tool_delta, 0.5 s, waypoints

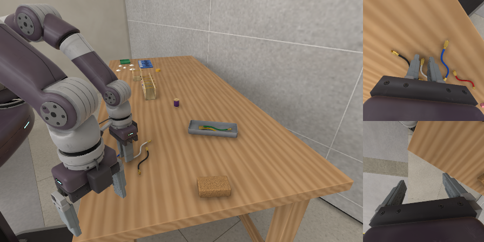R -165 352 285, 0 100 0, 58 0 81, 94. L -188 450 573, -1 100 1, -69 -1 73, 24. Camera 480, 0 49 87, 100 1 0

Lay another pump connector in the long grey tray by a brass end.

R500500500 L500499517500500500500
